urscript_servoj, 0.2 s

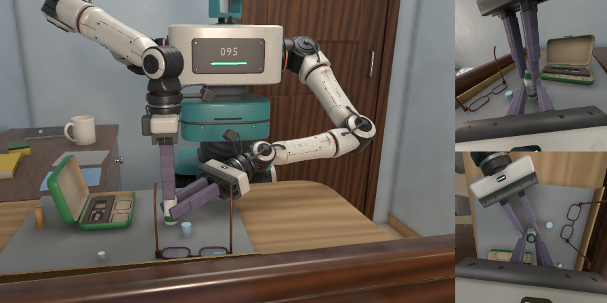R joints 117 29 -127 93 -66 68 143, 495 -170 85, 0 0 -100, 100 -3 0, 22. L joints 48 21 -81 97 3 -19 -131, 495 -167 44, 49 -83 -26, -86 -50 0, 26. Torso joints 357. Base. Camera 1250 -148 401, -95 13 -29, 13 99 0
servoj([2.0429, 0.5093, -2.2087, 1.6156, -1.1463, 1.1889, 2.4898]) # right
rq_move(211) # right
servoj([0.8389, 0.3606, -1.4153, 1.7000, 0.0568, -0.3384, -2.2821]) # left
rq_move(203) # left
set_torso([0.357])
set_base([0.000, 0.000, 0.0000])

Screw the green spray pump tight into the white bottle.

servoj([2.0620, 0.4893, -2.2394, 1.6124, -1.1236, 1.1748, 2.7630]) # right
rq_move(189) # right
servoj([0.8414, 0.3595, -1.4164, 1.6997, 0.0604, -0.3419, -2.2805]) # left
rq_move(211) # left
set_base([0.000, 0.000, 0.0006])
